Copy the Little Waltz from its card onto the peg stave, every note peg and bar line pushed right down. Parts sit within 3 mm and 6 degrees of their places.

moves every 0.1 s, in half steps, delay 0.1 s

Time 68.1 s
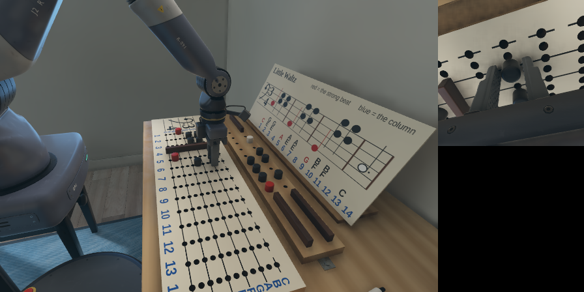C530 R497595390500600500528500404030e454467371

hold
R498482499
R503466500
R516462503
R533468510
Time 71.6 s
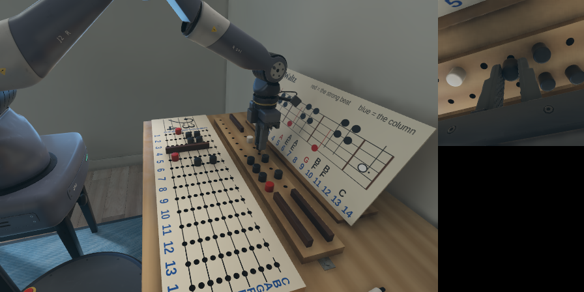C530 R532588402500600500527500404020e466484374

R447478470
R431490461
R419498453
R413500451
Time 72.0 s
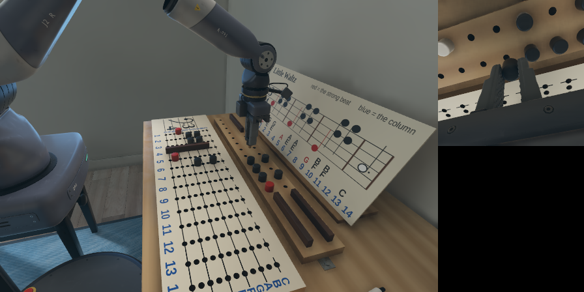C530 R522582396501600500527500404020e459473370

R416500451
R416502451
R414502452
R423506457
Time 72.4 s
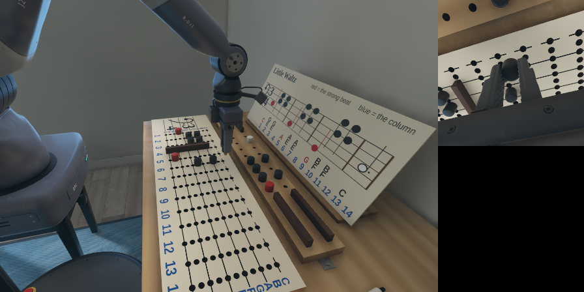C530 R503582385501600500527500404020e450462365

R438514465
R460530476
R475540486
R490528494
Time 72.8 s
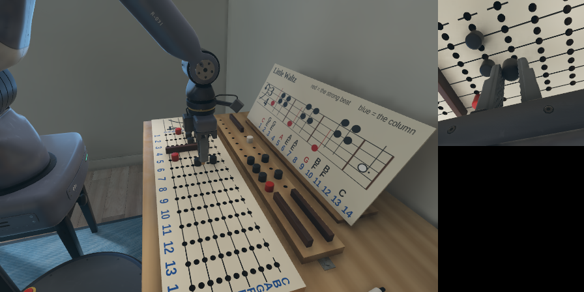C530 R490585377501600500527500404020e446458362

R497510497
hold
hold
R500510500
R501520498
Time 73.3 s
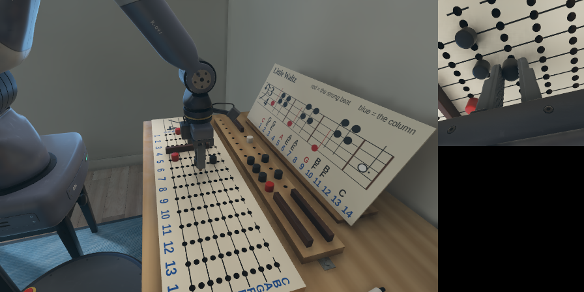C530 R489589377500600500527500404020e447459362

R501524498
R498524499
R498518499
R498514499
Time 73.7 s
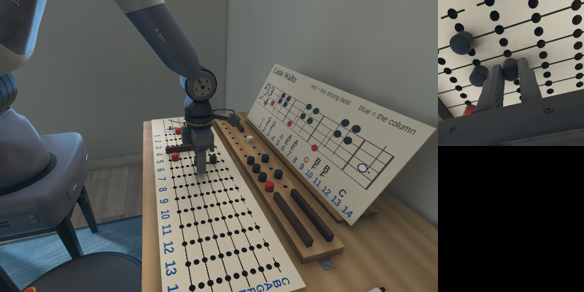C530 R489593377500600500527500404020e450462363

hold
hold
R498508499500498500510
hold
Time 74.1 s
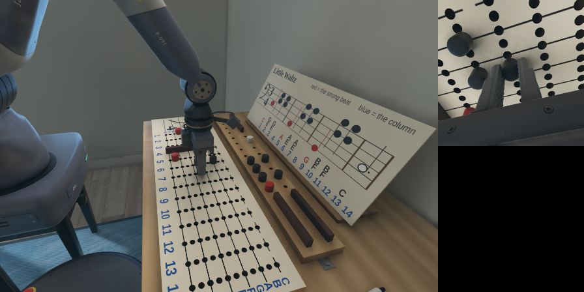C530 R489594377500600500527500404020e451462364

hold
R500500500
hold
hold
hold
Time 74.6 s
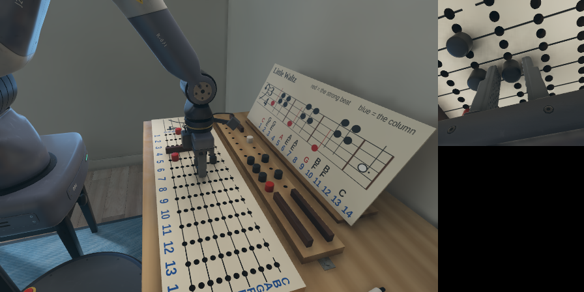C530 R489595377500600500528500404030e452463364

R498484499
R501466498
R516464503
R533470510
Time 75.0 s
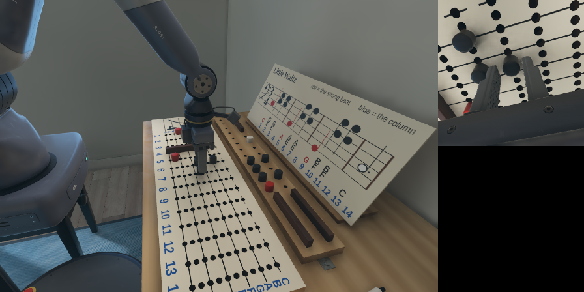C530 R489590377500600500528500404030e449460363

R557478520
R576486526
R589494529
R590500530
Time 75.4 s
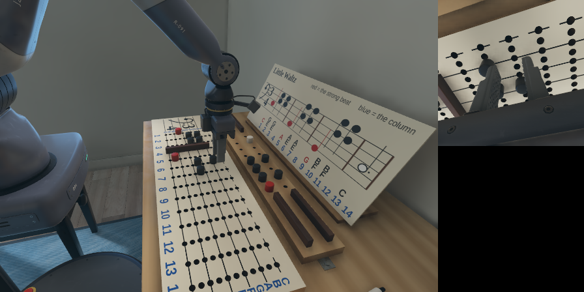C530 R503585382500600500528500404030e451462364

R586504529
R576508526
R555514519
R535516512
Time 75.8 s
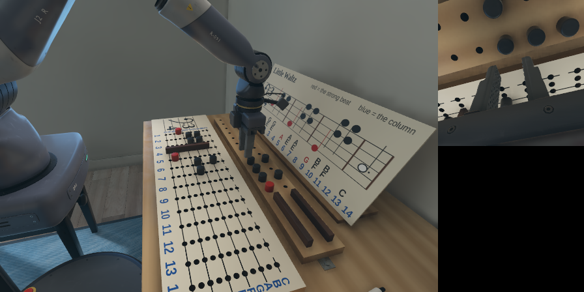C530 R521586388500600500528500404030e460472367

R516510503
hold
R498502499
hold
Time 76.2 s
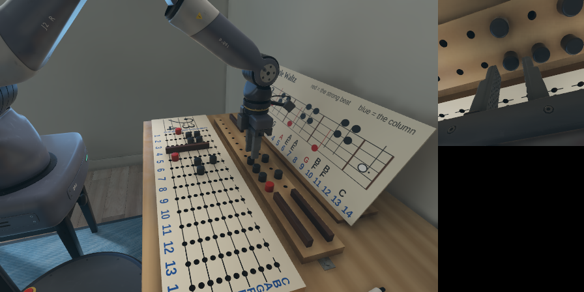C530 R524588389500600500528500404030e463476368

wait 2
R498518499
R500534497
R500532497
R498518499
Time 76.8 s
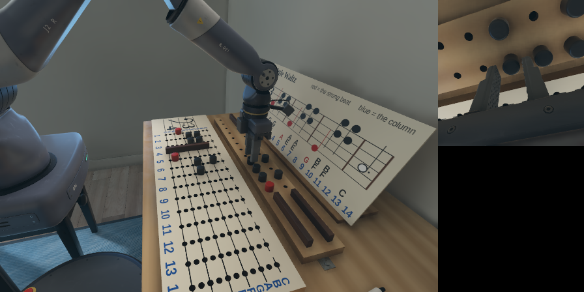C530 R524592389500600500528500404030e464478368

R498508499
hold
hold
R498500499500502500470
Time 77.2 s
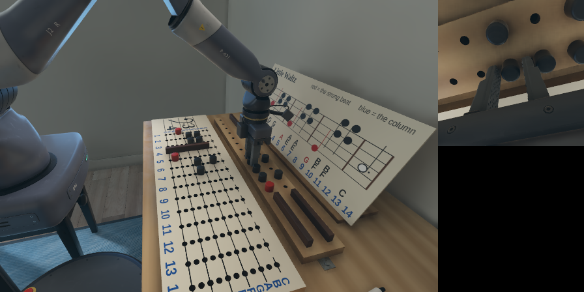C530 R524594389500600500528500404030e465480369

hold
hold
hold
hold
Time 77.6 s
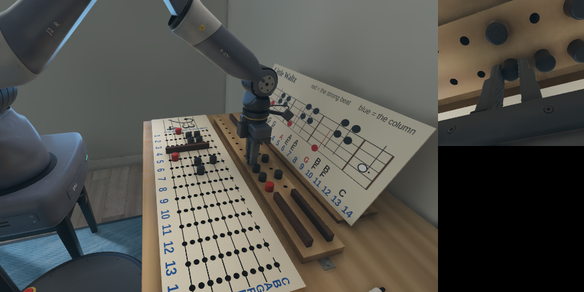C530 R524594389500600500527500404020e465480369

hold
R498484499
R498466499
R494456498
R484454494
R466464487
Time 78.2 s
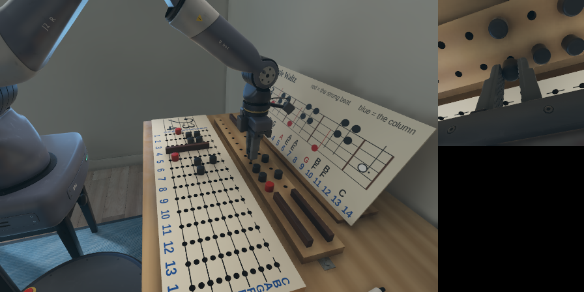C530 R524588389500600500527500404020e463476368

R449478480
R433490474
R423498470
R426506473
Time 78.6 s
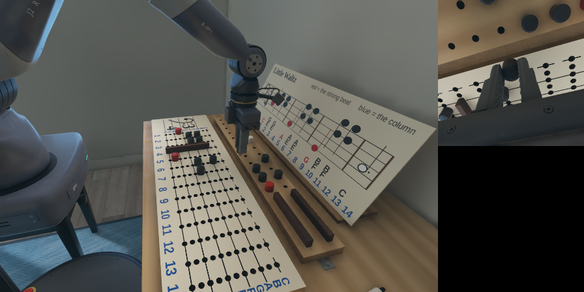C530 R514582385501600500527500404020e455467365

R437516478
R459530483
R477540490
R488528495
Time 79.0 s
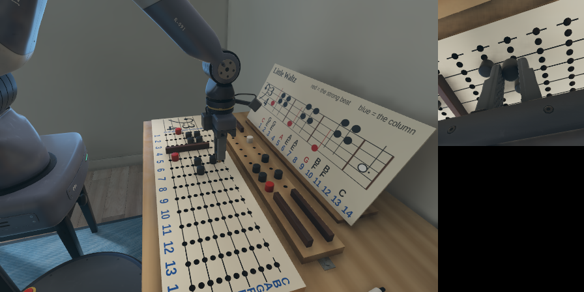C530 R501585380500600500527500404020e451462363

hold
hold
hold
R500512500
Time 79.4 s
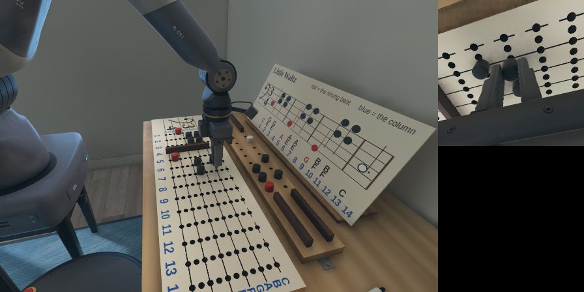C530 R499589380500600500527500404020e452463364

R500520500
R501522498
R501522498
R498520499
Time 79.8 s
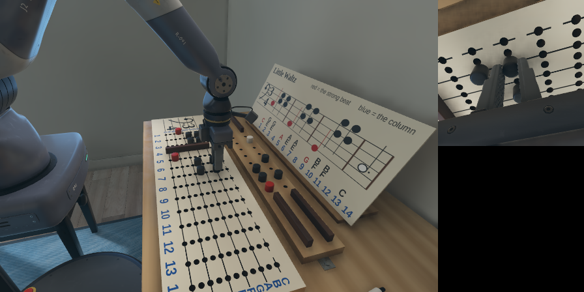C530 R500592380500600500527500404020e454465364

R498516499
hold
hold
hold
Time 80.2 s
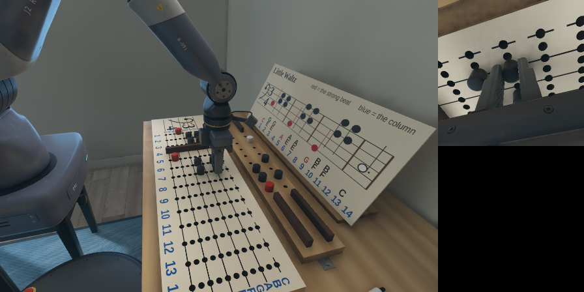C530 R500595380500600500527500404020e456467365

R498502499500500500510
hold
hold
hold
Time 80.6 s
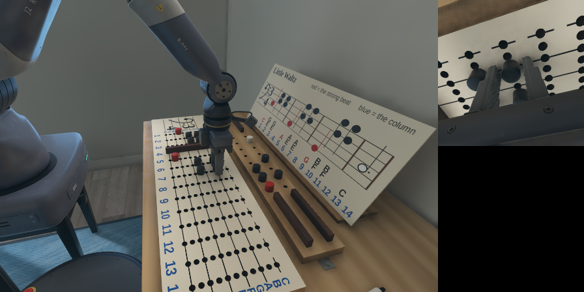C530 R500595380500600500527500404030e456467365

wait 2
R498484499
R500466500
R502462510500508500500
R504470522500516500500
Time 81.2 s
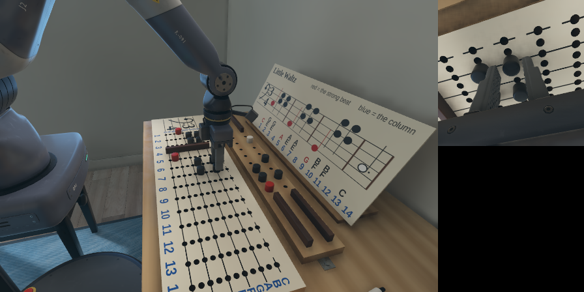C530 R500590380500600500526500403030e454465364

R509478539500526500500
R512486553500534500500
R516494561500536500500
R514500563500536500500
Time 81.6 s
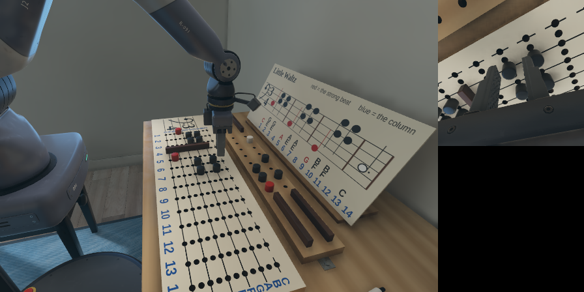C530 R502585390500600500505500400030e451464367

R515502566501538498500
R516502564501538498500
R516502564500538500500
R514502563500536500500
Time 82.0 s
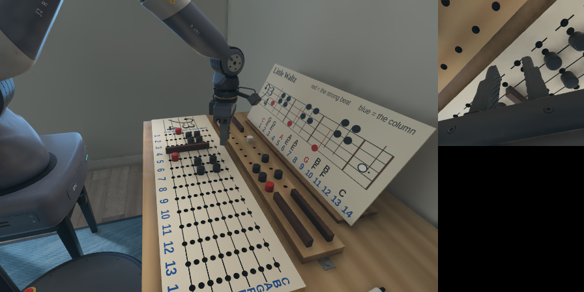C530 R506585404500600500476500403030e452468375

R514500563501536498500
R516500561501536498500
R516500564501538498500
R516502564501538498500
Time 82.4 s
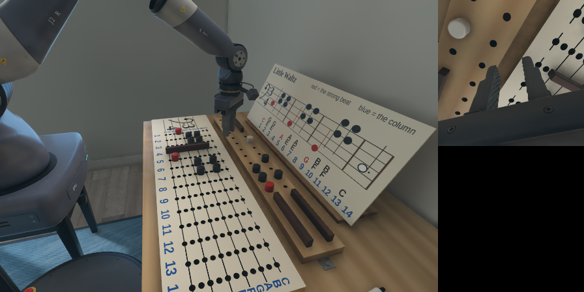C530 R509585419500600500450500413030e454473382

R516502564500538500500
R516502564500538500500
R514500563501536498500
R516500564501536498500
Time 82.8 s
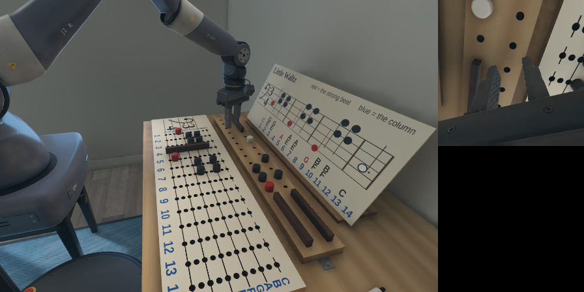C530 R512585433500600499428500431030e455481390

R516500564501538498500
R514502563501538498500
R514504557501536498500
R512508550502536501500
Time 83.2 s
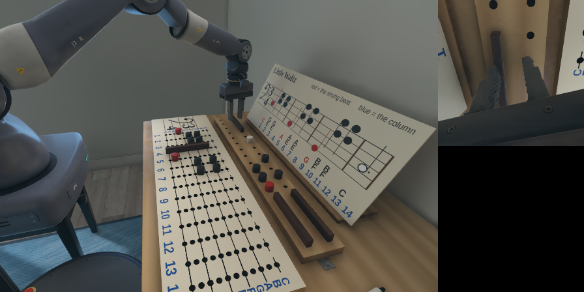C530 R516585448501600500411500454030e457491397

R508512536502530501500
R506516521501520498500
R502510510501510498500
hold
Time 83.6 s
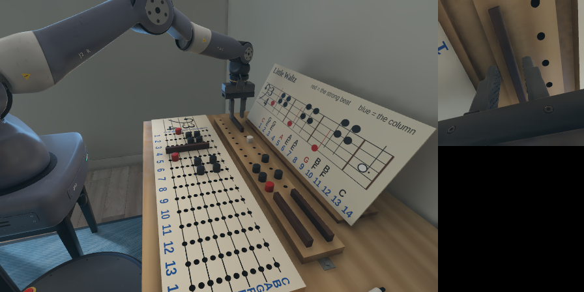C530 R518588455500600500404500472030e458501402

hold
hold
R498518499
R498534499
R498530499
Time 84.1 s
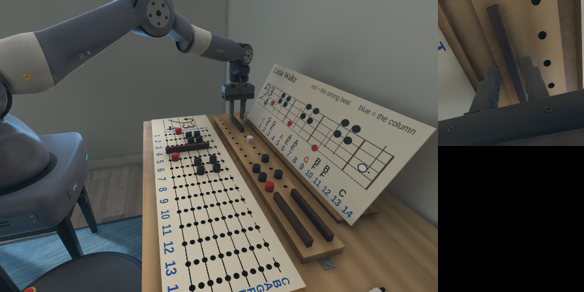C530 R517591455500600500404500473030e458503402

R500516497
R500508497
hold
hold
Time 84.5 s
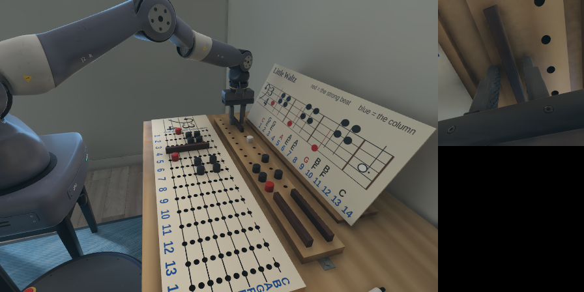C530 R518594455500600500404500473030e459505402

R497500497500500500470
hold
hold
hold
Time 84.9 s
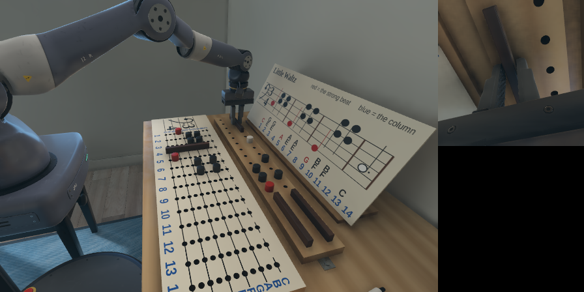C530 R517594455500600500404500473013e459505403

hold
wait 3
R500484497
R500466497
R498454493500492500500
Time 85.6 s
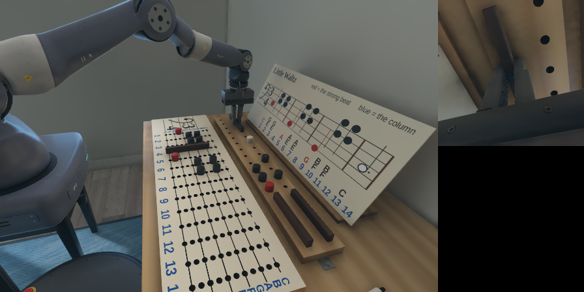C530 R517593455500600500404500473011e459504402

R495454485500484500500
R488462465500474500500
R480476446500466500500
R474488430500462500500
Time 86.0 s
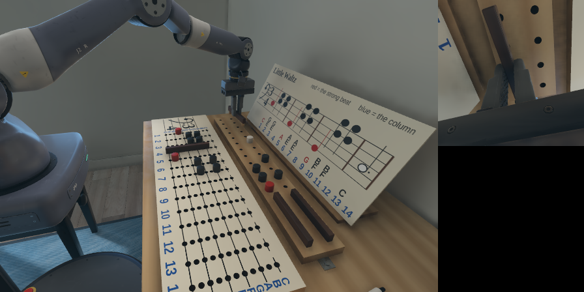C530 R516584452500600500408500462011e457495399

R471496420500464500500
R471500414500462500500
R471500414499462502500
R470500416499464502500
